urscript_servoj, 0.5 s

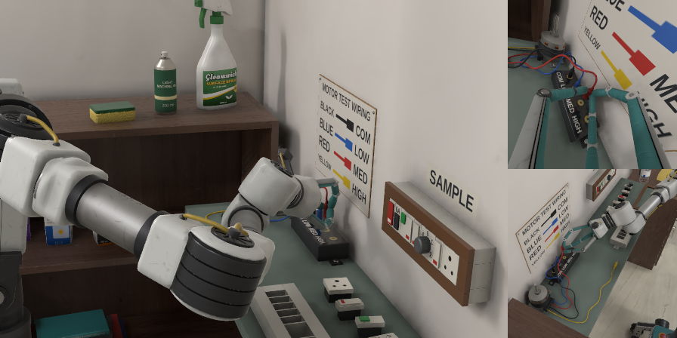R joints 77 58 -93 126 16 -33 152, 659 -43 90, 69 57 -45, 64 -76 2, 5, tips 0 -16 198, 3 3 196, -5 3 199. Torso joints 286. Camera -2 -1329 673, 34 88 -33, 93 -35 2
servoj([1.3399, 1.0185, -1.6271, 2.1913, 0.2873, -0.5749, 2.6584])
rq_move(248)
set_thumb([0.000, -0.016, 0.198])
set_index([0.003, 0.003, 0.196])
set_middle([-0.005, 0.003, 0.199])
set_torso([0.286])

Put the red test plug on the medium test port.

servoj([1.2976, 1.0178, -1.6107, 2.1845, 0.2229, -0.5717, 2.6694])
rq_move(255)
set_thumb([0.000, -0.004, 0.194])
set_index([-0.005, -0.006, 0.192])
set_middle([0.005, -0.007, 0.193])
